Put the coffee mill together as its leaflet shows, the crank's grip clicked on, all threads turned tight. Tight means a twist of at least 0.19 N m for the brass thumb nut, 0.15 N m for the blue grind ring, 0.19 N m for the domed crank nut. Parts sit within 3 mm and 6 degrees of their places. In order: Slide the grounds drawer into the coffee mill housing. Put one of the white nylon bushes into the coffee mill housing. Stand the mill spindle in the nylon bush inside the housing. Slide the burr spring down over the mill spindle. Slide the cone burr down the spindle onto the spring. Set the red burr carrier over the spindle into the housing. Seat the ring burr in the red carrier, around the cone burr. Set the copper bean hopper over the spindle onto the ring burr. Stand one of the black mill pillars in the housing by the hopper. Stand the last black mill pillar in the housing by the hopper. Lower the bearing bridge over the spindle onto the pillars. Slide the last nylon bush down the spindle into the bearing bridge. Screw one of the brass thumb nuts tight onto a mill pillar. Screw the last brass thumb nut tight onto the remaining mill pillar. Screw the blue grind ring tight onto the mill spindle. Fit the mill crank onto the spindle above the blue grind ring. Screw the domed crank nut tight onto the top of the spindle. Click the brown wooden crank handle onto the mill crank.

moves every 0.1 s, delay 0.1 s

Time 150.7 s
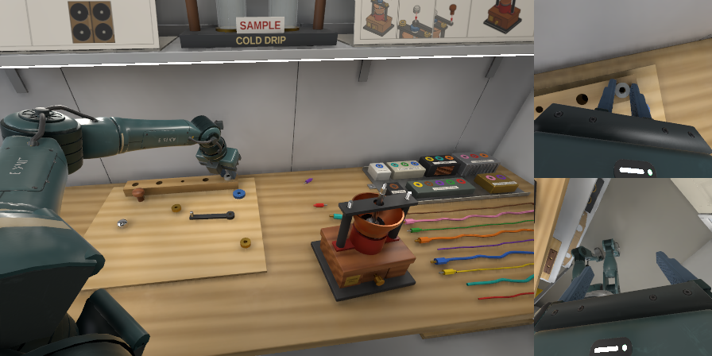C535 R597547239501600500582499442110e607505165 L469613415515588545595500469025e417544333 E535535

L501491500
L502484499500499500500
L507478494
L516474486500497500500e498489498
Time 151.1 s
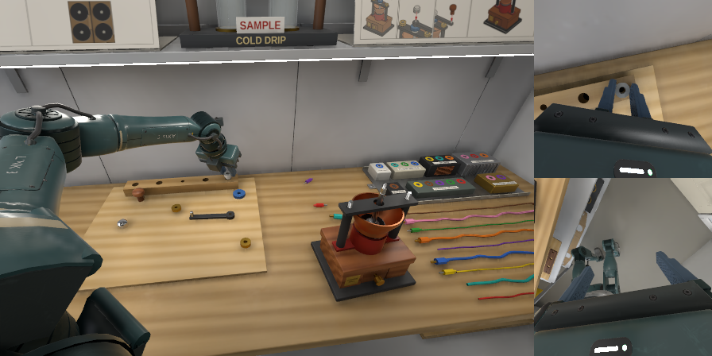C535 R597547239501600500582499442110e607505165 L470610415514588545595500469025e417543333 E535535

L528474475500495500500e502487501
L537475467500493500500
L543474463500492500500
L544473461500492500500
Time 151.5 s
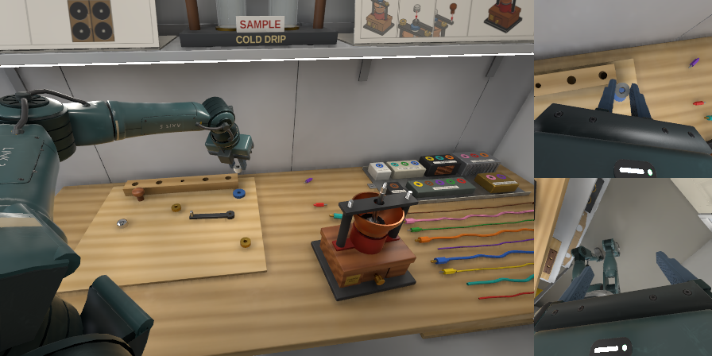C535 R597547239501600500582499442110e607505165 L481598405511588546597500476025e417538333 E535535

L545473461500492500500
L545473461500491500500e528483510
L545473461499491500500e534480510
L544472461499492500500e538482509
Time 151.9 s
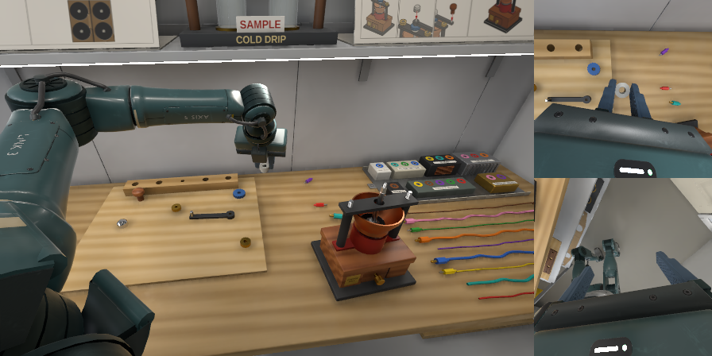C535 R597547239501600500582499442110e607505165 L500586388506588547599500488025e426532337 E535535

L545472460500492499500e542481507
L545473460500492499500
L546473460500492500500
L546472461500491500500
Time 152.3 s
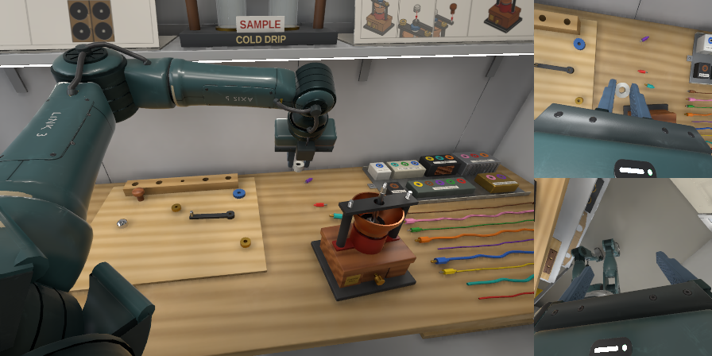C535 R597547239501600500582499442110e607505165 L519574370501588547600499500025e444524340 E535535

L546472460500491500500
L544473461500492500500
L542474463500493500500e551481483
L538479467500493499500
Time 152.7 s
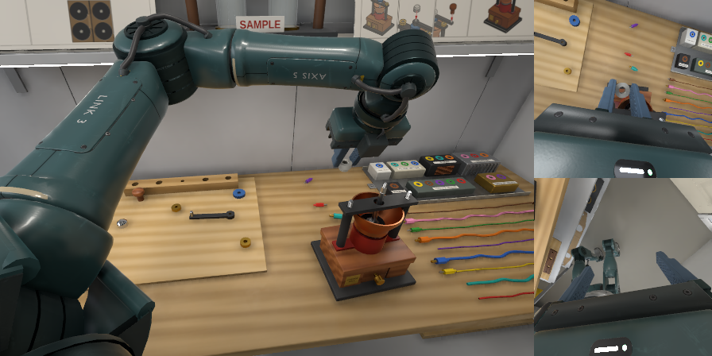C535 R597547239501600500582499442110e607505165 L538562353494588547599499513025e467516337 E535535

L527490476500495499500
L516501486500497500500
L507508495
L501509499
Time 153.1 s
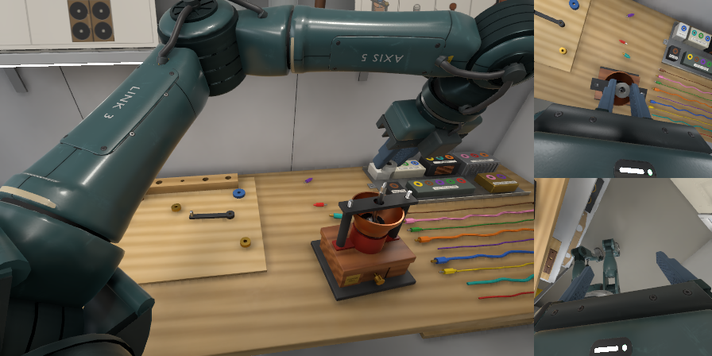C535 R597546239501600500582499442110e607505165 L551558342491588546598499521025e483512330 E535535

hold
hold
L500500500
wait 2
L500501500
L500503500
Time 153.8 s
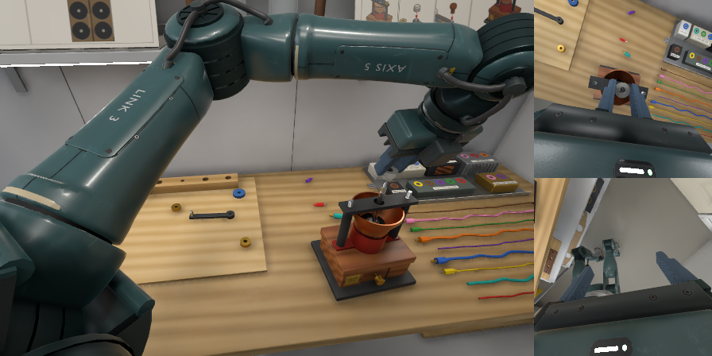C535 R597546239501600500582499442110e607505165 L551559342491588546598499521025e482513331 E535535

L501505500
L501505500
L500505500
L500506500
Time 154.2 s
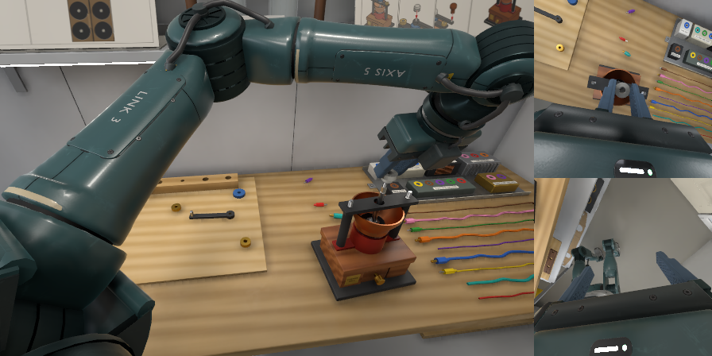C535 R597546239501600500582499442110e607505165 L551561342491588547598499521025e483514331 E535535

L500506500
L500505500
L500505500
L499505500
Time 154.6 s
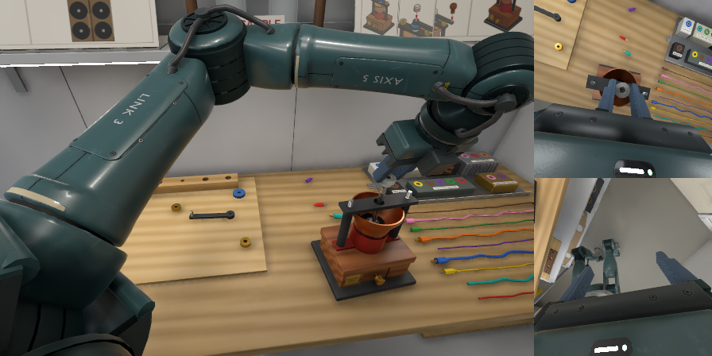C535 R597546239501600500582499442110e607505165 L551563342491588546598499521025e483515331 E535535

L500505500
L500505500
L500505500
L500505500
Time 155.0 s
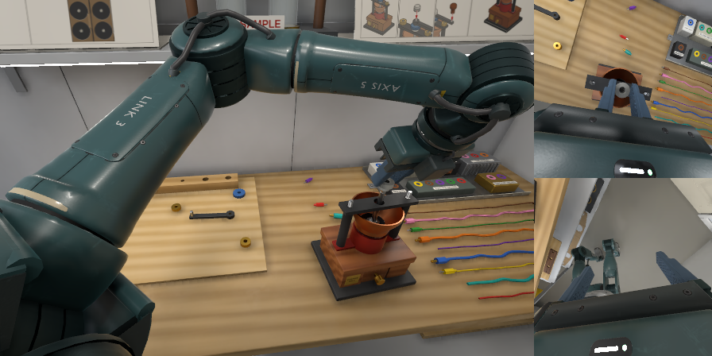C535 R597546239501600500582499442110e607505165 L551566342491588547598499521025e483516332 E535535

L500505500
L500506500
L500506500
L500505500
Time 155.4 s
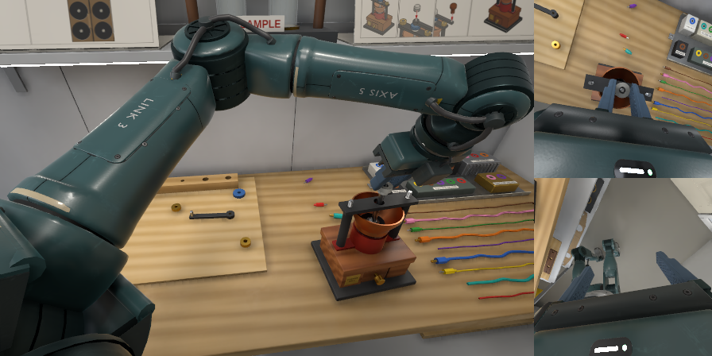C535 R597546239501600500582499442110e607505165 L551568342491588547598499521025e483517332 E535535

L500505500
L500505500
L499505500
L499505500
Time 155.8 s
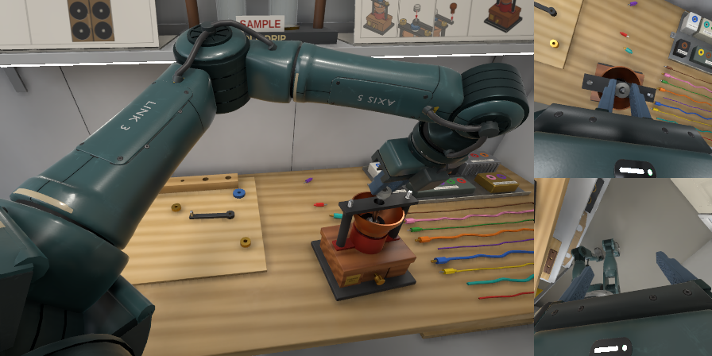C535 R597546239501600500582499442110e607505165 L551570342491588546598499521025e483518333 E535535

L500504500
hold
hold
hold
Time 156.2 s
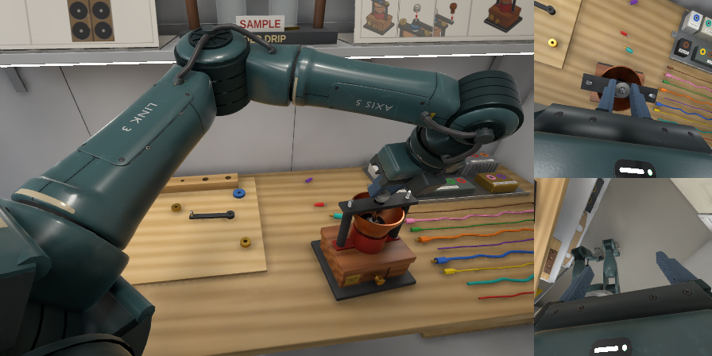C535 R597546239501600500582499442110e607505165 L551572342491588547598499521025e483519333 E535535

L500501500
L500503501
L500505501
L500505500
L500505500
